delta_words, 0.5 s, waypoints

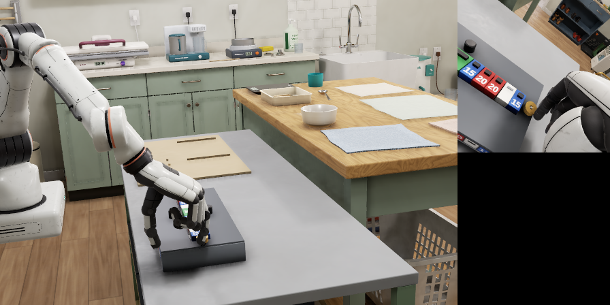R -138 525 1174, -5 100 -1, 98 5 20, 50, tips 21 19 176, 19 118 178, 9 62 105, -14 57 94, -30 55 85. Base. Camera 605, -1 27 96, 100 5 0

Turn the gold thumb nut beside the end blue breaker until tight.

R right 11 near 9 tipaway 0 close 2t500500500i503496500m500500500r500500500l500500500 B500500500
